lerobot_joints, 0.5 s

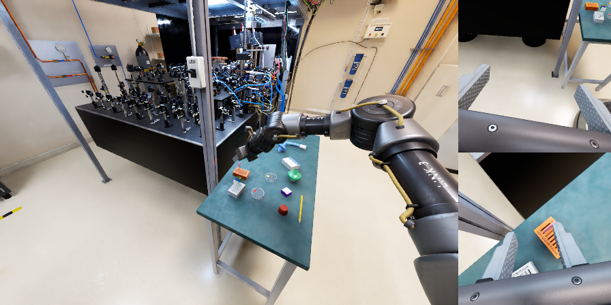R joints 106 26 -118 88 -38 -9 -52, 720 -151 141, 58 27 -77, 42 -91 0, 46. L joints 89 120 -53 116 -64 42 -111, 305 552 347, 71 -44 -55, -62 -77 -18, 110. Torso joints 602. Base. Head -8 34. Camera 138 -13 576, 82 -12 -56, -15 -99 0
{"right_j1.pos": 106.4, "right_j2.pos": 25.7, "right_j3.pos": -118.0, "right_j4.pos": 87.5, "right_j5.pos": -38.3, "right_j6.pos": -9.2, "right_j7.pos": -51.6, "right_grip.pos": 42, "left_j1.pos": 88.5, "left_j2.pos": 120.5, "left_j3.pos": -52.6, "left_j4.pos": 116.3, "left_j5.pos": -63.9, "left_j6.pos": 42.3, "left_j7.pos": -111.3, "left_grip.pos": 100, "t1.pos": 601.9, "forward.pos": 0.0, "left.pos": 0.0, "turn_left.pos": 0.0, "pan.pos": -8.4, "tilt.pos": 34.3}

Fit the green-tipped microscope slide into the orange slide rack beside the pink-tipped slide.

{"right_j1.pos": 108.0, "right_j2.pos": 18.0, "right_j3.pos": -116.6, "right_j4.pos": 92.4, "right_j5.pos": -55.9, "right_j6.pos": -21.3, "right_j7.pos": -19.4, "right_grip.pos": 42, "left_j1.pos": 88.5, "left_j2.pos": 120.5, "left_j3.pos": -52.5, "left_j4.pos": 116.3, "left_j5.pos": -63.9, "left_j6.pos": 42.3, "left_j7.pos": -111.3, "left_grip.pos": 100, "t1.pos": 601.5, "forward.pos": 0.0, "left.pos": 0.0, "turn_left.pos": 0.0, "pan.pos": -8.4, "tilt.pos": 34.3}
